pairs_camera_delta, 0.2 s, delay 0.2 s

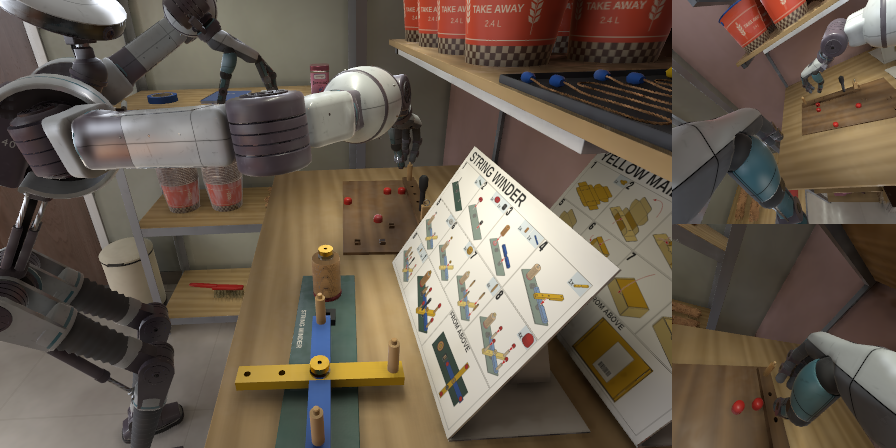R 197 -186 1156, 10 82 56, 57 -51 64, 24, tips 21 36 153, 34 80 155, 9 80 154. L -244 -353 1111, 2 88 47, -91 21 -35, 119, tips 21 14 152, 30 -130 154, 6 -130 154. Camera 1406, -2 -88 -47

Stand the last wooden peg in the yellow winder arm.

R: position x=+26 y=-22 z=+70 rotation rx=+1.2 ry=-2.2 rz=-2.3 grip=-1 thumb thumb_x=+0 thumb_y=+0 thumb_z=+0 index index_x=+0 index_y=+0 index_z=+0 | L: position x=+0 y=-1 z=-1 rotation rx=+0.0 ry=+0.0 rz=-0.1
